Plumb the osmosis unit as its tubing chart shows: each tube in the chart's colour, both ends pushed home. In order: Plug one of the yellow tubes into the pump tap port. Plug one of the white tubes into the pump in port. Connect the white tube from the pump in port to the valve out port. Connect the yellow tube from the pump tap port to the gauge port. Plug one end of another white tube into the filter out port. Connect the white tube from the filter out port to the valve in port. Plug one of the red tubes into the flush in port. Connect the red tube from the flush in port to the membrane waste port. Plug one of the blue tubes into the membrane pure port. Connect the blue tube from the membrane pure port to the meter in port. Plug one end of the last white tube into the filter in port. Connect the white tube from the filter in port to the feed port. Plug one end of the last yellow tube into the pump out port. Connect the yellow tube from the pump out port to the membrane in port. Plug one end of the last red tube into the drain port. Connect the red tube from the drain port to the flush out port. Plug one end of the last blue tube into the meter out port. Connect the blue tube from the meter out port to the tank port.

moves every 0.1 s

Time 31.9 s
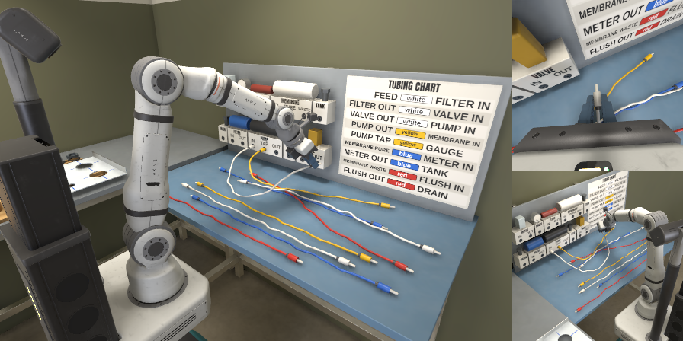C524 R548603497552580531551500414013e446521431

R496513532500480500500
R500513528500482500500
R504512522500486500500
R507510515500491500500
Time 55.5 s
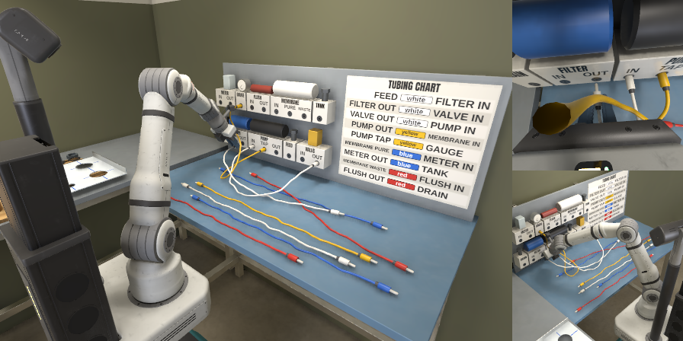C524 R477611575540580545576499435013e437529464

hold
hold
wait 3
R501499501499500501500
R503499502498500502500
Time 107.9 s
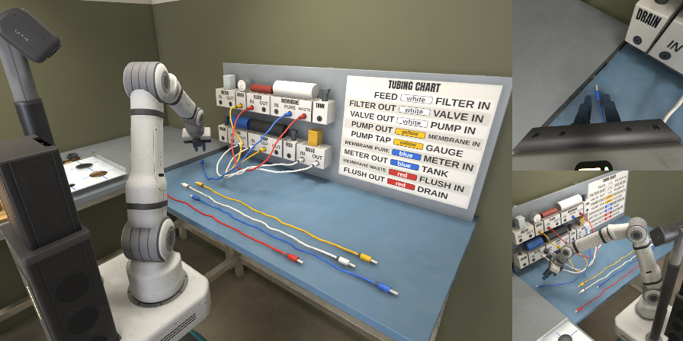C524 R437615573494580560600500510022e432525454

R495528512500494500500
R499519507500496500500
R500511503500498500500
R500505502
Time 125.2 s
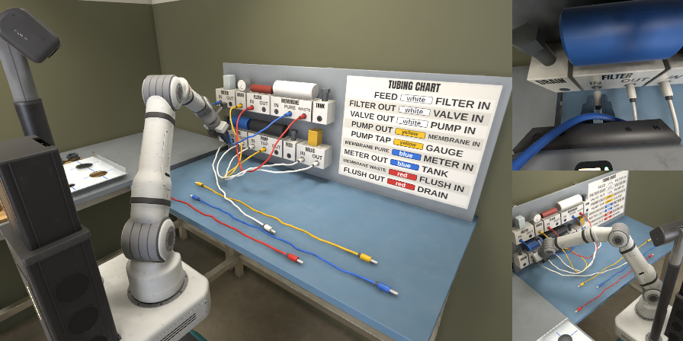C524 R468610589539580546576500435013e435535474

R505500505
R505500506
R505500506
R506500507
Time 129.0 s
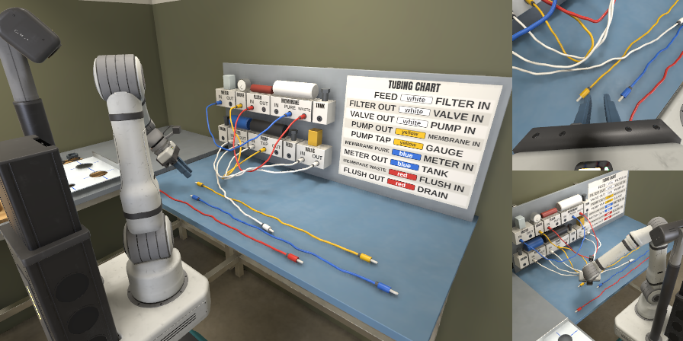C524 R440615506560580505507501400022e426519429

R529504443499519500500
R531503444499519501500
R533503445499519501500
R536501447499519500500
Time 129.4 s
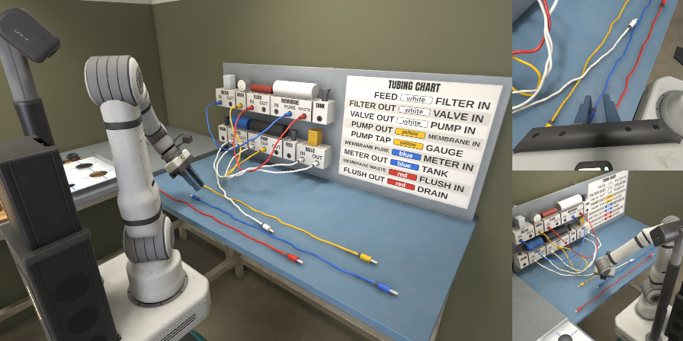C524 R452616485559580491483501401022e430519414

R540500452499519500500
R545499456500519500500
R550498461499518499500
R553496463499518499500
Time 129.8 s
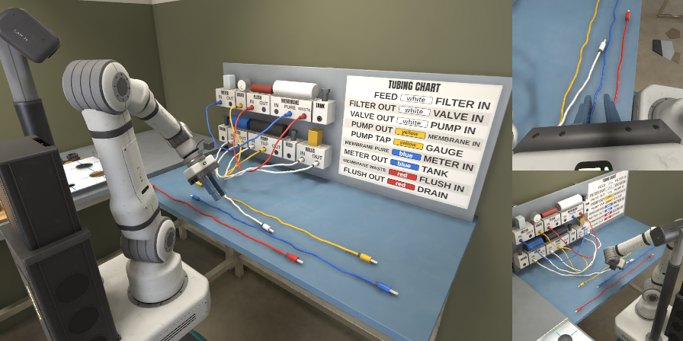C524 R474616464553580473454500411022e426520403

R554496464499519499500
R553498466500518499500
R550501468500517499500
R543506471499516499500
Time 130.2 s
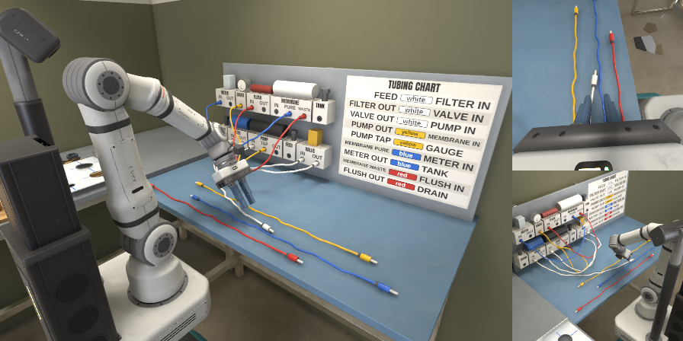C524 R496615450544580460433500426022e422519410

R534511477499514499500
R523514484500511500500
R513515490500507500500
R507513495500505499500
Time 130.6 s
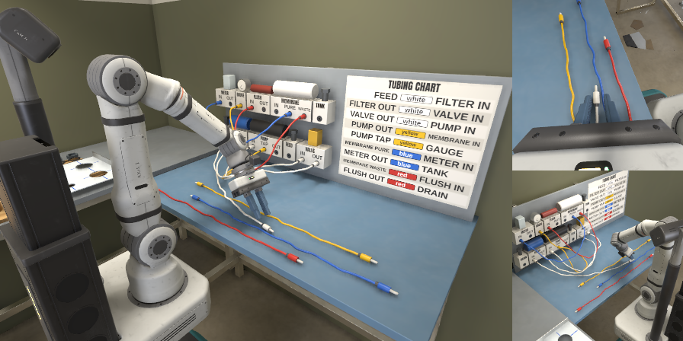C524 R504622444538580454423500437022e428519419

R503508498
R501503499
hold
hold
hold
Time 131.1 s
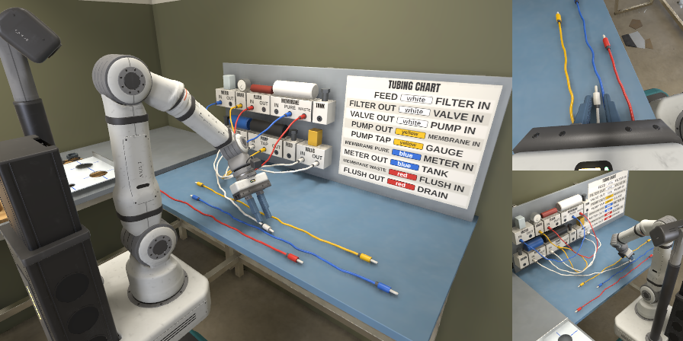C524 R505623444538580453422501438022e430519421

R502504499
R504508499
R505510500499500501500
R506509501
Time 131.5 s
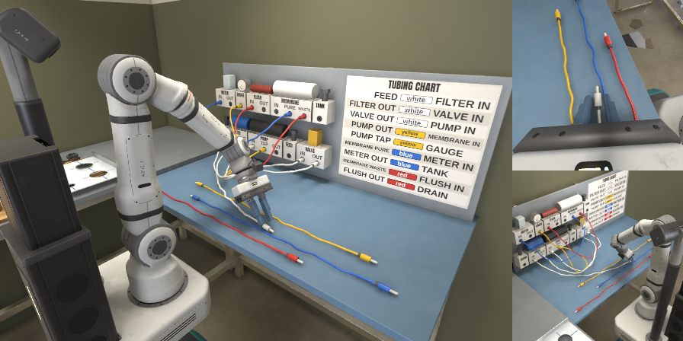C524 R506625444538580453422500438022e433519423

R506508503500500500500
R504506504
R501505504
R499505502
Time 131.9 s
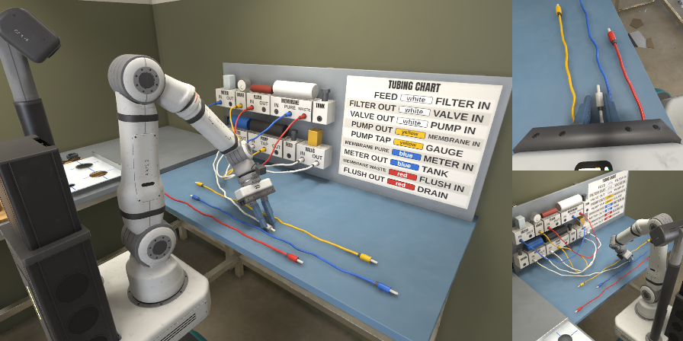C524 R508628445537580453422500438022e436519426

hold
R499501500
hold
hold
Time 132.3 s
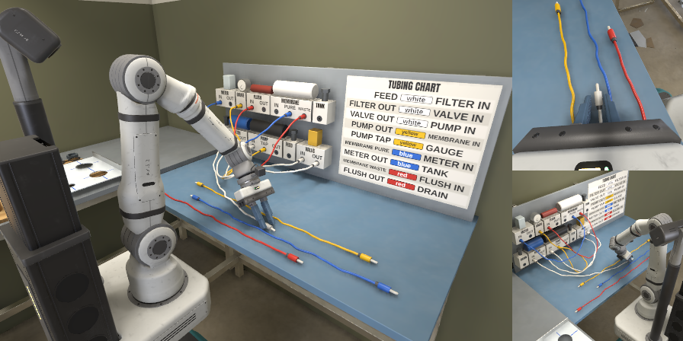C524 R508630445537580453422500438022e436519427

R500500500500500500478
hold
hold
hold
hold
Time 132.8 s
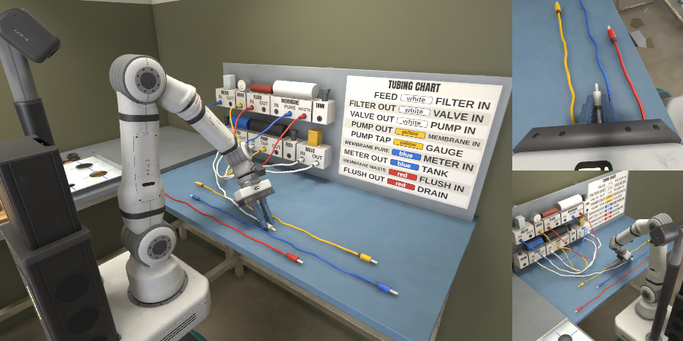C524 R508630445537580453422500438013e436519427

hold
R500499500
R499494502500499500500
R497487504500498500500
R494482507500495500500
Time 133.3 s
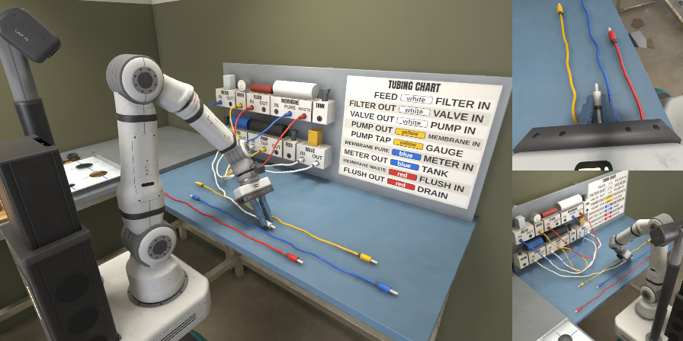C524 R507628446538580453422500437013e435519425

R491479511500491500500
R488479515500486500500
R485480517500482500500
R484483520500479500500
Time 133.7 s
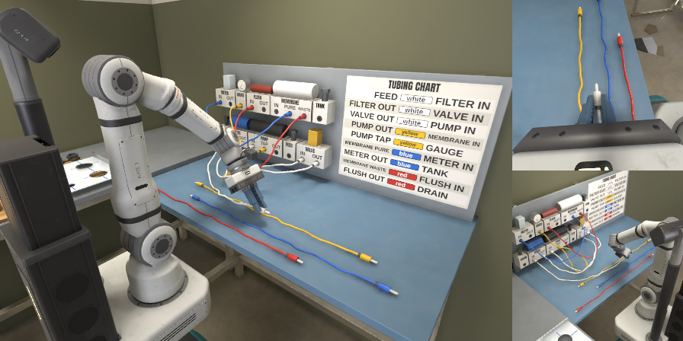C524 R502618452547580462437500423013e426519416

R483484523500476500500
R485485524500475500500
R487486525500475500500
R490487527500475501500
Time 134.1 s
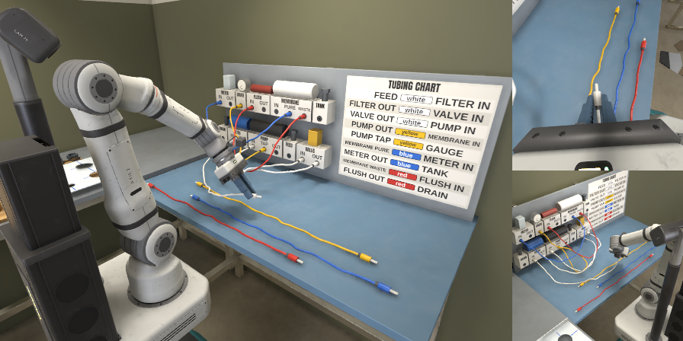C524 R495612462558579481469500405013e420520404

R493487528500475501500
R495487529501475500500
R496487531501475500500
R496487531501475500500
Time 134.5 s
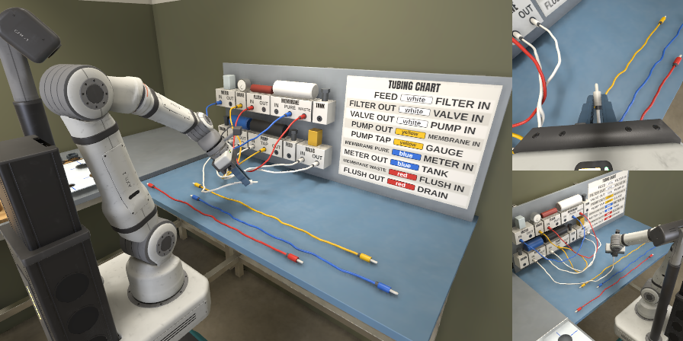C524 R493606475560580503506500400013e418521398

R495489530500475500500
R496489530500475500500
R498489531501476500500
R504491534501478500500
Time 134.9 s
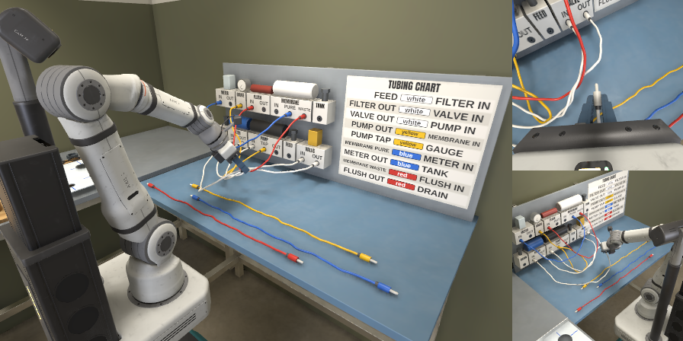C524 R491602487556580522538499407013e417522398

R511492537500480500500
R521496539500483500500
R529499541501486499500
R536505543501489499500
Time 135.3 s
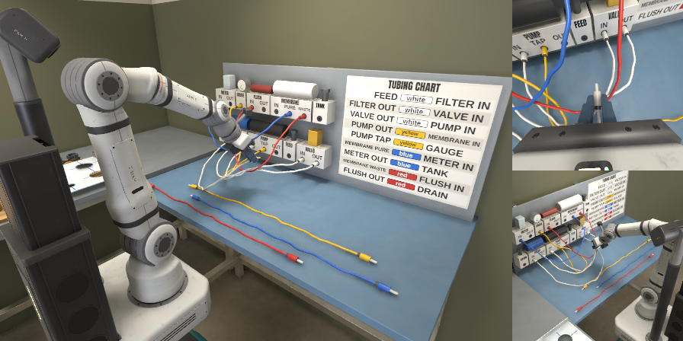C524 R499599505546580538564500423013e423519411

R540511542500491499500
R540516539500493500500
R537519536500494500500
R532518531500495499500
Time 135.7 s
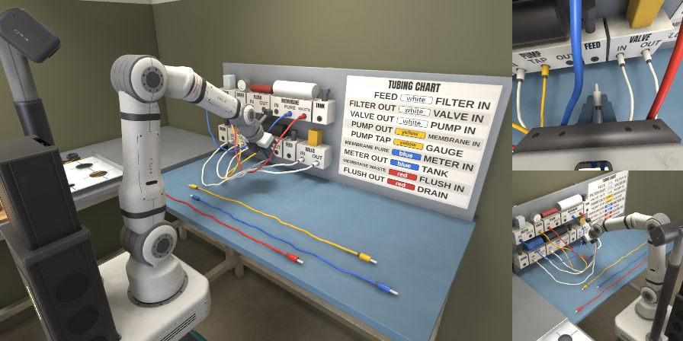C524 R513604521541580543572500430013e438520432

R527516525500497499500
R520511518500498500500
R514507513500498500500
R508503508
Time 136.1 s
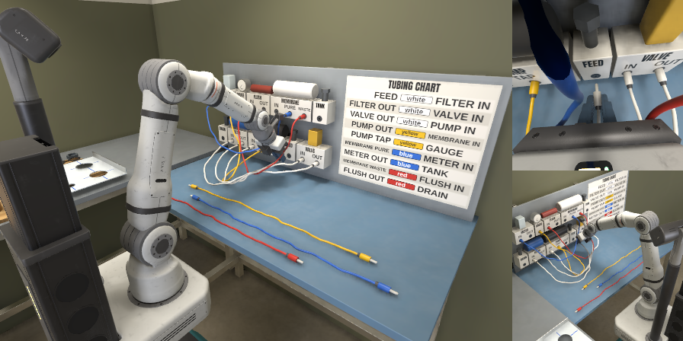C524 R524611532540580545575500434013e447523442

R504501505
hold
hold
R500500500
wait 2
R501500502
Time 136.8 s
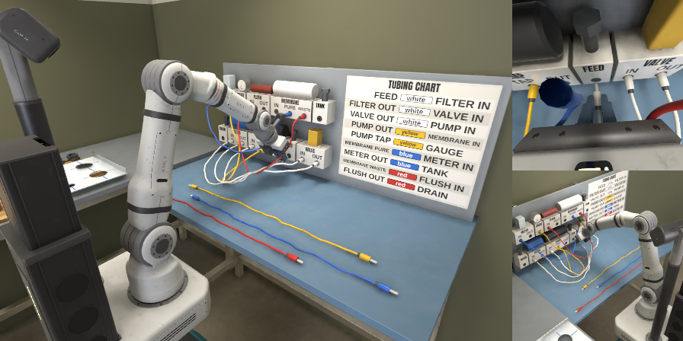C524 R525611533540580545575500434013e448523443

R503501504
R504501505
R504500504
R504500504
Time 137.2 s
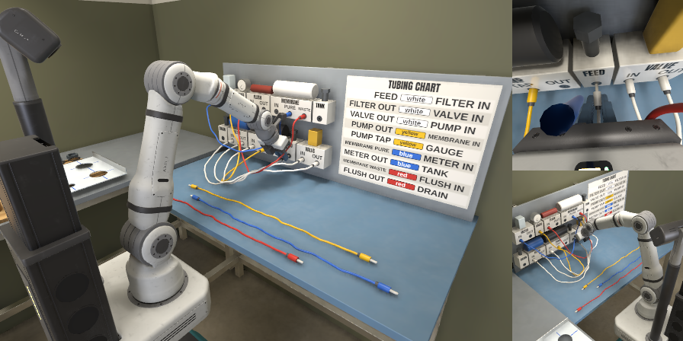C524 R527611535540580545575500434013e449524444

R504501505
R504501505
R504500505
R505500506
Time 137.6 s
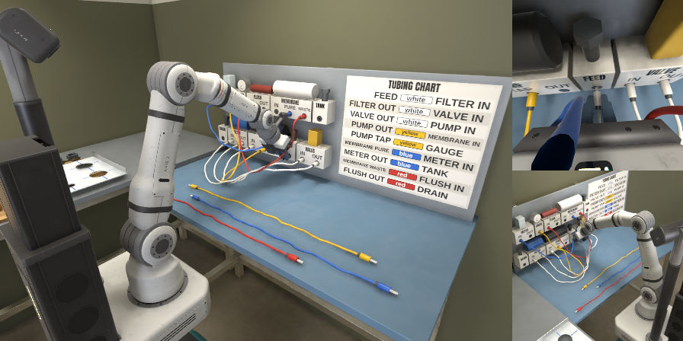C524 R528611536540580545575500434013e450525446

R505501506
R505501506
R506501507
R507501508
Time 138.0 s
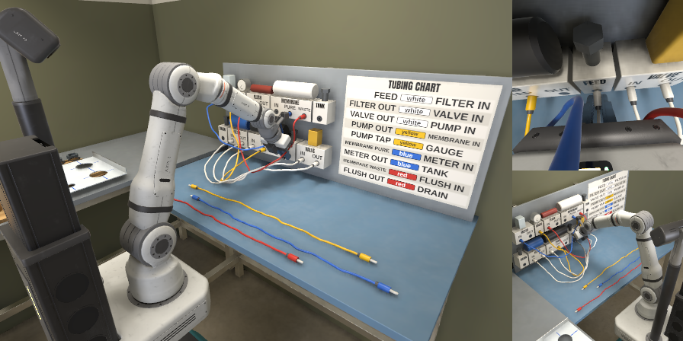C524 R529611537540580545575500434013e452525447

R507501508
R501501501
hold
hold
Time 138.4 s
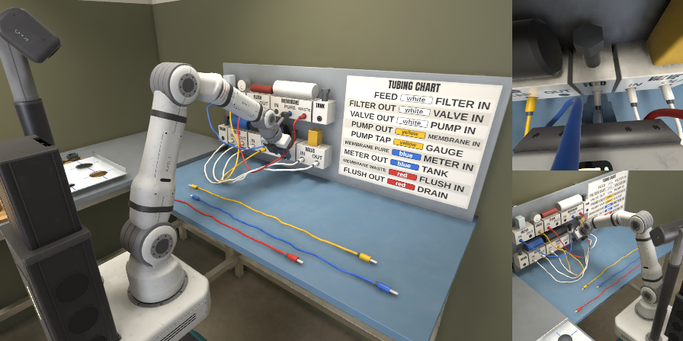C524 R529611538540580545575500434013e452525447

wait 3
R500501500
hold
hold
R500501500500500501515
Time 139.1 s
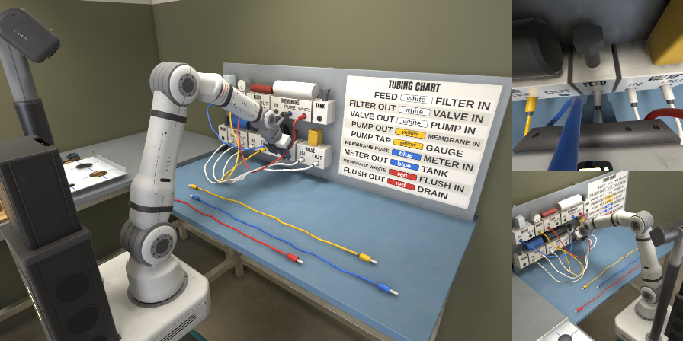C524 R529611538540579545575500434013e451525447

R500501500500500501509
hold
R500500500
R498497497499499500500
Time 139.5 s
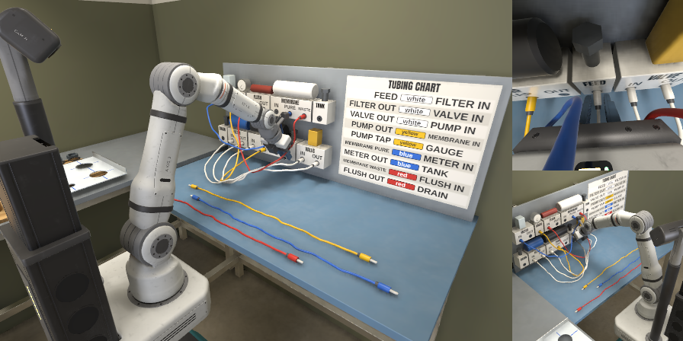C524 R529611537540580546575500434022e451525447

R494491493499498500500
R489485487500497501500
R484482482500497501500
R480480477500497500500
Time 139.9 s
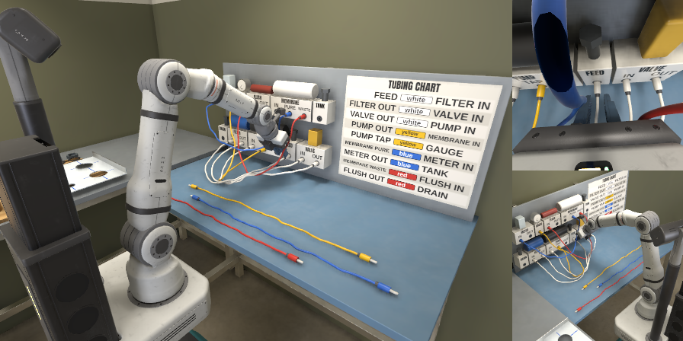C524 R524605531538580547578500437022e447522440

R476480472499496500500
R471481466499496500500
R467484462500496501500
R464487459500495501500
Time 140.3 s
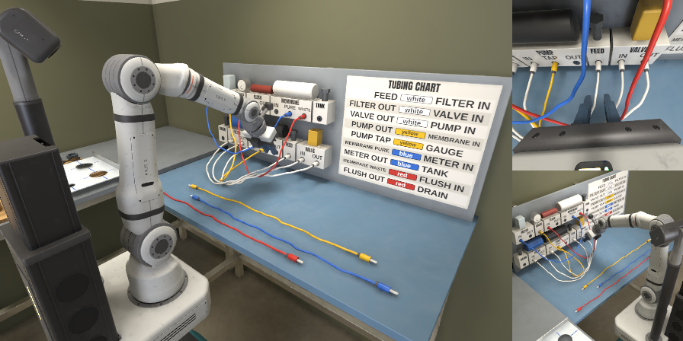C524 R511597516535580549581500442022e434519425

R462490456499494500500
R462493457499492500500
R465495461500490500500
R469497471500487500500
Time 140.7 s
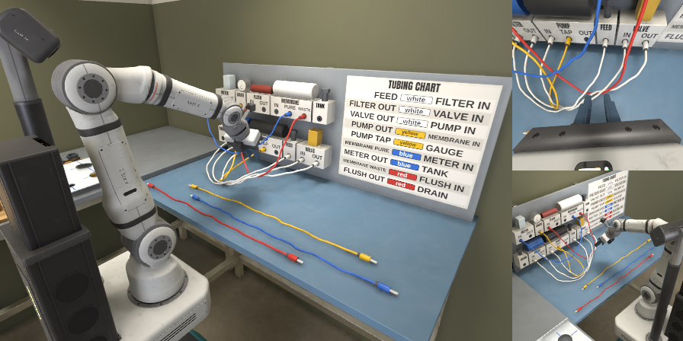C524 R496594499529579554588500453022e417520408

R471497482499483501500
R471499494499480501500
R470501504499477500500
R468505510500475500500
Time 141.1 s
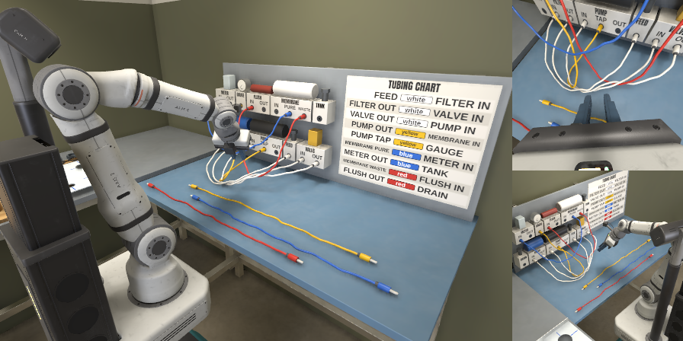C524 R483594497511580559598500483022e410522403

R467508512500475501500
R466511512500475501500
R466514512500475500500
R467517512500475500500
